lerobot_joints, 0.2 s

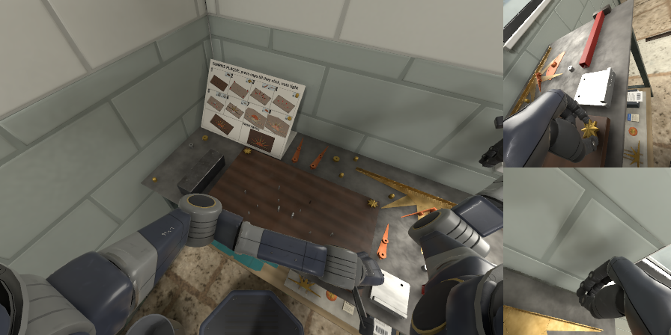R joints 49 57 11 60 2 -78 -17, 478 -683 213, 4 -2 -100, 76 -65 4, 0, tips 16 45 123, 24 51 125, 6 49 124, -10 43 56, -22 42 51. L joints -29 50 -85 76 32 -51 30, 200 -287 34, 0 -1 -100, -14 99 -1, 10, tips 15 -30 124, 15 -65 125, 6 -45 63, -10 -43 56, -22 -42 51. Torso joints 628. Base. Head 0 53. Camera 108 -3 681, 60 0 -80, 0 -100 0
{"right_j1.pos": 48.5, "right_j2.pos": 56.7, "right_j3.pos": 10.9, "right_j4.pos": 60.5, "right_j5.pos": 1.8, "right_j6.pos": -78.4, "right_j7.pos": -16.5, "right_grip.pos": 0, "right_thumb_x.pos": 15.8, "right_thumb_y.pos": 45.1, "right_thumb_z.pos": 123.0, "right_index_x.pos": 24.3, "right_index_y.pos": 51.2, "right_index_z.pos": 125.0, "right_middle_x.pos": 5.8, "right_middle_y.pos": 49.2, "right_middle_z.pos": 124.4, "right_ring_x.pos": -10.2, "right_ring_y.pos": 43.3, "right_ring_z.pos": 56.0, "right_little_x.pos": -22.2, "right_little_y.pos": 42.0, "right_little_z.pos": 50.7, "left_j1.pos": -28.9, "left_j2.pos": 49.7, "left_j3.pos": -84.5, "left_j4.pos": 76.4, "left_j5.pos": 31.7, "left_j6.pos": -51.4, "left_j7.pos": 30.3, "left_grip.pos": 11, "left_thumb_x.pos": 14.8, "left_thumb_y.pos": -29.8, "left_thumb_z.pos": 123.7, "left_index_x.pos": 15.1, "left_index_y.pos": -65.0, "left_index_z.pos": 125.4, "left_middle_x.pos": 6.5, "left_middle_y.pos": -45.0, "left_middle_z.pos": 62.9, "left_ring_x.pos": -9.8, "left_ring_y.pos": -42.9, "left_ring_z.pos": 55.6, "left_little_x.pos": -22.2, "left_little_y.pos": -42.2, "left_little_z.pos": 51.0, "t1.pos": 627.8, "forward.pos": 0.0, "left.pos": 0.0, "turn_left.pos": 0.0, "pan.pos": 0.0, "tilt.pos": 52.7}

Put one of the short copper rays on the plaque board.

{"right_j1.pos": 48.5, "right_j2.pos": 56.7, "right_j3.pos": 10.9, "right_j4.pos": 60.5, "right_j5.pos": 1.8, "right_j6.pos": -78.4, "right_j7.pos": -16.6, "right_grip.pos": 0, "right_thumb_x.pos": 17.5, "right_thumb_y.pos": 61.1, "right_thumb_z.pos": 115.9, "right_index_x.pos": 21.8, "right_index_y.pos": 43.3, "right_index_z.pos": 121.8, "right_middle_x.pos": 5.4, "right_middle_y.pos": 42.2, "right_middle_z.pos": 120.7, "right_ring_x.pos": -10.7, "right_ring_y.pos": 42.8, "right_ring_z.pos": 55.8, "right_little_x.pos": -21.6, "right_little_y.pos": 41.4, "right_little_z.pos": 51.0, "left_j1.pos": -29.3, "left_j2.pos": 49.8, "left_j3.pos": -84.4, "left_j4.pos": 75.8, "left_j5.pos": 32.0, "left_j6.pos": -51.1, "left_j7.pos": 30.1, "left_grip.pos": 0, "left_thumb_x.pos": 16.8, "left_thumb_y.pos": -40.8, "left_thumb_z.pos": 120.7, "left_index_x.pos": 17.1, "left_index_y.pos": -51.0, "left_index_z.pos": 121.4, "left_middle_x.pos": 6.5, "left_middle_y.pos": -45.1, "left_middle_z.pos": 63.0, "left_ring_x.pos": -9.9, "left_ring_y.pos": -42.7, "left_ring_z.pos": 55.7, "left_little_x.pos": -21.9, "left_little_y.pos": -42.2, "left_little_z.pos": 51.1, "t1.pos": 627.7, "forward.pos": -0.1, "left.pos": 0.0, "turn_left.pos": 0.0, "pan.pos": 0.0, "tilt.pos": 52.7}
